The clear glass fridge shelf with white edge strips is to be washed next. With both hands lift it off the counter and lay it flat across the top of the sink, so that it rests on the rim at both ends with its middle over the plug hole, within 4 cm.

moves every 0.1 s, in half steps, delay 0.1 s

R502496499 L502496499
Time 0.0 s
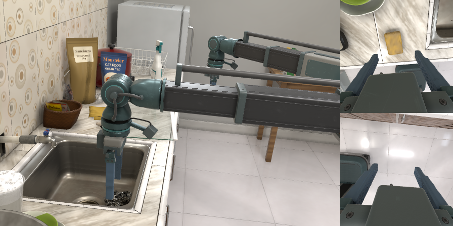C521 R555623632500600500506500600080e573560615 L476623447500600500507500600080e502560444

R494496500499502504500 L496496508497502503500
R482496502499506509500 L489496523493508504500
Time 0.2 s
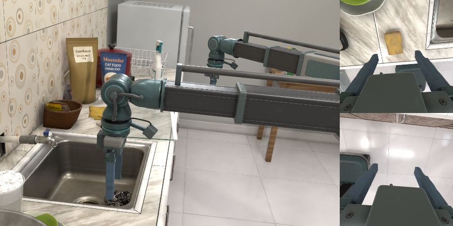C521 R555623632500600500506500600080e573560615 L476623447499600500507500600080e502560444

R462494506495514516500 L476494550486514509500
R441492513492522526500 L463492580478522516500
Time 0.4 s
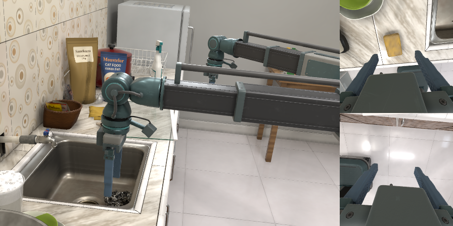C521 R551622633494600499511502599080e573560617 L474622452496600495512505599080e501560452

R428486517492528532500 L456486603473528519500
R424482519490530535500 L455482614473532521500
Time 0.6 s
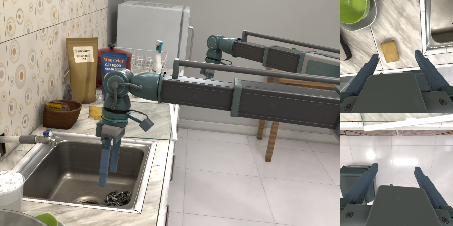C521 R543622635483598496520507598080e572560620 L469621463488598486521516596080e501560466

R426476518488530535500 L460478616473532521500
R429472521486530534500 L465474619476532523500
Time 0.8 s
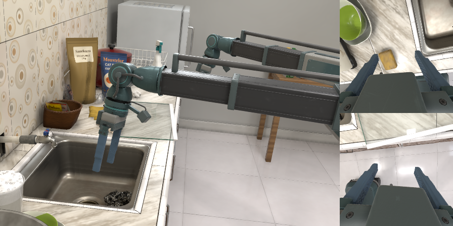C521 R535620637470595495529514594080e572560622 L464620475479595478531527591080e502560480

R435468521485528532500 L470470621478530522500
R438466523487528530500 L475468622478530522500
